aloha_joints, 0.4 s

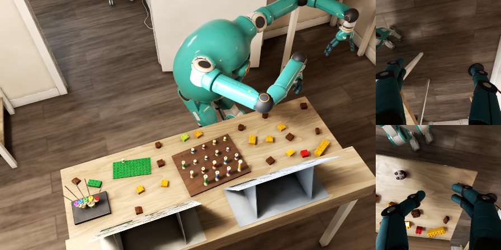R joints 109 25 -67 96 88 -98 26, 411 81 888, -1 0 -100, 37 93 -1, 52, tips 0 -35 145, 12 34 147, -12 34 146. L joints 62 93 -30 89 -86 95 60, 483 498 908, 0 1 -100, 70 71 1, 126, tips 0 75 145, 12 -74 147, -12 -74 147. Torso joints 400. Base. Camera 874 -1228 2362, -41 45 -79, 78 62 -6
[1.078, 1.632, -0.529, 1.546, -1.501, 1.651, 1.044, 1.00, 0.000, 0.075, 0.145, 0.012, -0.074, 0.147, -0.012, -0.074, 0.147, 1.909, 0.433, -1.161, 1.678, 1.530, -1.705, 0.446, 0.41, 0.000, -0.035, 0.145, 0.012, 0.034, 0.147, -0.012, 0.034, 0.146, 0.400, 0.000, 0.000, 0.000]

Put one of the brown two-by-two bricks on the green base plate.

[1.078, 1.632, -0.529, 1.546, -1.501, 1.651, 1.044, 1.00, 0.000, 0.075, 0.145, 0.012, -0.074, 0.147, -0.012, -0.074, 0.147, 1.903, 0.402, -1.163, 1.610, 1.504, -1.698, 0.721, 0.41, 0.000, -0.035, 0.145, 0.012, 0.034, 0.147, -0.012, 0.034, 0.146, 0.400, 0.000, 0.000, 0.000]
